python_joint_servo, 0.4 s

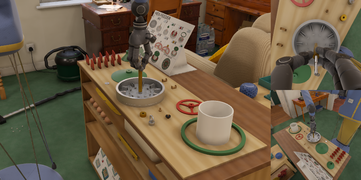R joints 103 47 -119 119 -69 -3 -40, 642 -268 162, 0 0 -100, -94 -33 0, 3, tips 0 -17 176, 15 7 177, -15 8 177. Torso joints 784. Base. Camera 66 -1439 706, 38 81 -46, 90 -43 -1
arm.servo_j([1.793, 0.819, -2.082, 2.081, -1.198, -0.044, -0.689])
arm.gripper.move(0.003)
arm.move_thumb(0.000, -0.017, 0.176)
arm.move_index(0.015, 0.007, 0.177)
arm.move_middle(-0.015, 0.008, 0.177)
torso.move(0.784)
base.move(0.000, 0.000, 0.000)

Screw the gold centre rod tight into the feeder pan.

arm.servo_j([1.746, 0.832, -2.025, 2.072, -1.234, -0.056, 0.077])
arm.gripper.move(0.000)
arm.move_thumb(0.000, -0.001, 0.169)
arm.move_index(0.015, -0.005, 0.172)
arm.move_middle(-0.015, -0.004, 0.171)
torso.move(0.789)
